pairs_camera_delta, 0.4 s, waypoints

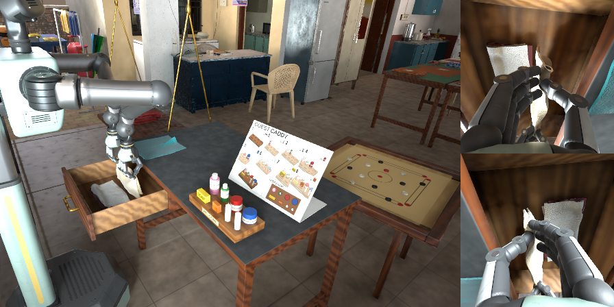R -468 100 1456, -3 90 44, -79 25 -56, 2, tips 0 -16 143, 23 -5 145, 0 4 148, -23 4 145. L -573 34 1573, -3 89 45, 79 -25 56, 2, tips 0 16 144, 23 -3 145, 0 -4 148, -23 4 145. Base. Camera 1565, 4 -89 -45

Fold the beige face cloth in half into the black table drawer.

R: position x=-28 y=+27 z=-9 grip=-2 thumb thumb_x=+0 thumb_y=+5 thumb_z=-2 middle middle_x=+0 middle_y=-9 middle_z=-4 ring ring_x=+0 ring_y=-1 ring_z=+0 | L: position x=-28 y=+27 z=-9 grip=-2 thumb thumb_x=+0 thumb_y=-5 thumb_z=-2 index index_x=+0 index_y=+0 index_z=+0 middle middle_x=+0 middle_y=+8 middle_z=-4 ring ring_x=+0 ring_y=+0 ring_z=+0 | base forward=+0 left=+0 turn_left=+0.0
